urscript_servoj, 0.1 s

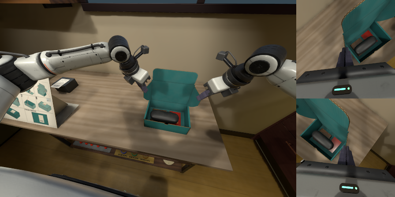R joints 73 44 -62 105 72 -86 24, 545 -164 200, 37 21 -90, 52 -85 1, 2. L joints 91 41 -84 104 77 -75 34, 547 120 200, 38 -20 -90, -50 -87 -2, 1. Torso joints 372. Base. Head 12 45. Camera 150 17 543, 69 15 -71, 21 -98 0
servoj([1.2827, 0.7756, -1.0738, 1.8363, 1.2493, -1.5030, 0.4109]) # right
rq_move(252) # right
servoj([1.5838, 0.7129, -1.4673, 1.8140, 1.3492, -1.3157, 0.5961]) # left
rq_move(252) # left
set_torso([0.372])
set_base([0.000, 0.000, 0.0000])
set_head([0.2094, 0.7847])

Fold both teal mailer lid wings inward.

servoj([1.2883, 0.7283, -1.0974, 1.9010, 1.1507, -1.5699, 0.7079]) # right
rq_move(255) # right
servoj([1.6008, 0.6615, -1.4929, 1.8606, 1.2705, -1.3716, 0.8935]) # left
rq_move(255) # left
set_base([0.000, 0.000, 0.0003])
set_head([0.2082, 0.7842])
